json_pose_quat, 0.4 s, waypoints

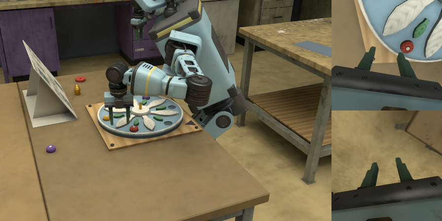R 350 -409 144, 0 -1 -100, 35 94 -1, 43. L 271 537 84, 0 0 -100, -97 -24 0, 53. Base. Camera -45 1879 835, 9 -89 -46, -99 -10 1
{"right": {"position": [0.350, -0.409, 0.144], "rotation": [0.001, 0.176, 0.984, -0.003], "gripper": 0.043}, "left": {"position": [0.271, 0.537, 0.084], "rotation": [0.001, 0.788, -0.616, -0.002], "gripper": 0.053}, "base": [0.000, 0.000, 0.000]}

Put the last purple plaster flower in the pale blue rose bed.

{"right": {"position": [0.350, -0.410, 0.144]}, "left": {"position": [0.406, 0.601, 0.085], "rotation": [0.002, 0.805, -0.593, -0.003]}}
